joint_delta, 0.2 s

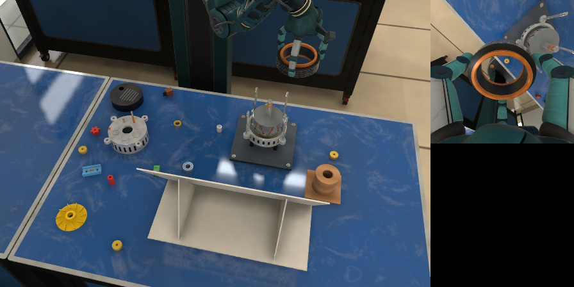R joints -54 33 111 37 -113 147, 288 397 253, 0 3 -100, 36 -93 -3, 112, tips 0 -65 153, 55 32 153, -56 32 153. Torso joints 724. Base. Camera 1214 387 981, -61 -16 -78, -24 97 -1

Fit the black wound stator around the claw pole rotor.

R571517485470506526485t500529498i468471494m531472495
